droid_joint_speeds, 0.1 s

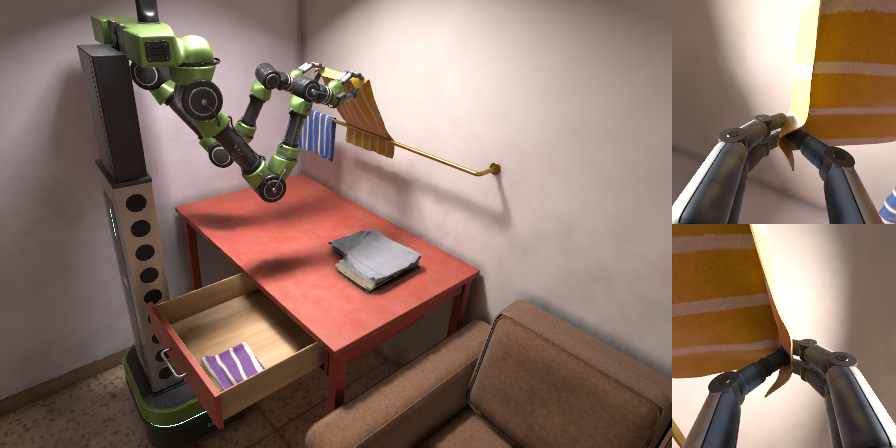R joints 7 28 135 10 -94 -3, 662 -247 1426, 94 7 33, -32 -2 95, 0, tips 0 -4 141, 12 5 144, -12 5 144. L joints -38 34 121 -39 -92 16, 646 -22 1426, 95 6 32, 32 2 -95, 0, tips 0 7 147, 12 -5 148, -12 -5 148. Torso joints 678. Base. Camera -394 -1556 1747, 53 70 -47, 81 -58 4

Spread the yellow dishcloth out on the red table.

[-0.01, -0.01, -0.01, -0.01, 0.02, 0.00, 1.00, 0.000, 0.000, 0.000, 0.000, 0.000, 0.000, 0.000, 0.000, 0.000, 0.00, -0.01, -0.01, 0.00, 0.01, 0.01, 1.00, 0.000, 0.000, 0.000, 0.000, 0.000, 0.000, 0.000, 0.000, 0.000, 0.091, 0.000, 0.000, 0.00]
